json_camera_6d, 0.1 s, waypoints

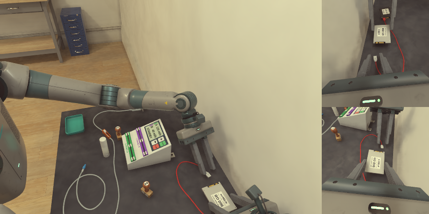R 197 301 684, -26 14 96, 93 -22 28, 69. L 170 226 796, 32 95 4, -87 31 -39, 32. Base. Camera 708, 0 -78 -62
{"right": {"position": [0.197, 0.301, 0.684], "rotation": [-0.252, -0.965, 0.074, 0.933, -0.222, 0.283], "gripper": 0.069}, "left": {"position": [0.170, 0.226, 0.796], "rotation": [0.383, -0.093, -0.919, -0.866, 0.308, -0.393], "gripper": 0.032}, "base": [0.000, 0.000, 0.000]}

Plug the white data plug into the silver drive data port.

{"right": {"position": [0.197, 0.301, 0.684], "rotation": [-0.253, -0.965, 0.074, 0.933, -0.223, 0.283], "gripper": 0.059}, "left": {"position": [0.172, 0.236, 0.804], "rotation": [0.380, -0.106, -0.919, -0.865, 0.309, -0.394], "gripper": 0.032}, "base": [0.001, 0.000, 0.000]}
